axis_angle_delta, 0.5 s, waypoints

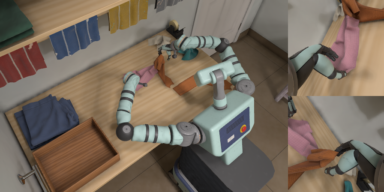R 639 -23 938, 5 2 -100, 97 25 6, 50, tips 13 8 105, 18 71 105, 3 71 105. L 626 227 855, 2 -1 -100, -84 55 -2, 44, tips 13 -11 104, 17 -68 105, 3 -67 105. Base. Camera -118 731 2052, 44 -35 -83, -60 -80 2

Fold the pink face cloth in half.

right position: 0.0 0.0 0.0; gripper: 5.1; thumb: 0.0 -0.1 -0.1; index: 0.0 0.1 0.0; middle: 0.0 0.0 0.0
left position: -0.3 -0.1 -4.5; rotation: -0.03 -0.02 -1.00 2.4; gripper: 4.5; thumb: 0.0 -0.1 0.0; index: 0.0 0.0 0.0; middle: 0.1 -0.1 0.0
base: 0.0 0.0 0.0
